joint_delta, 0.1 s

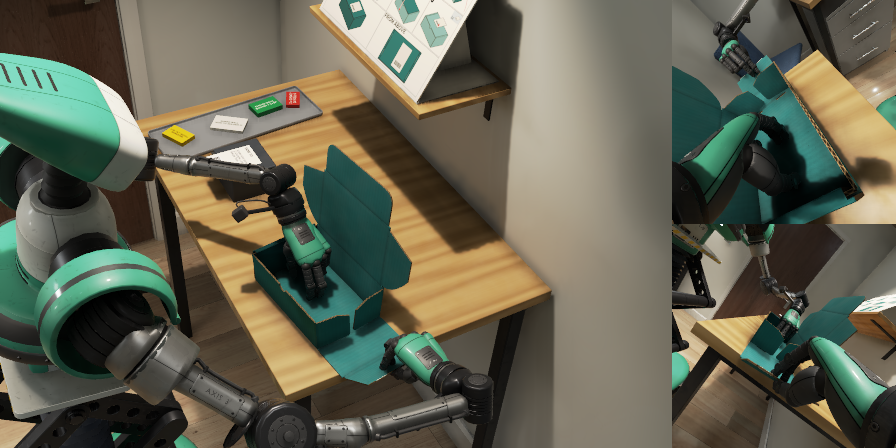R joints 51 38 -28 51 115 -102 -99, 511 -252 41, -8 55 -83, -13 82 56, 0, tips 17 37 124, 28 50 125, 9 51 124, -9 40 60, -21 41 54. L joints 52 36 -55 101 74 -67 -33, 464 28 17, 1 0 -100, -15 99 0, 54, tips 15 -12 124, 24 -82 125, 6 -81 125, -10 -41 65, -21 -39 59. Torso joints 227. Base. Camera -45 -1075 1255, 35 66 -66, 89 -45 2

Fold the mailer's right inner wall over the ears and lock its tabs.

R501501498502496498502500t502527487i491485493m497489494r499501497l500500498 L497498492492491500497498t500499500i500501500m500500500r500500500l500500500 B500500500
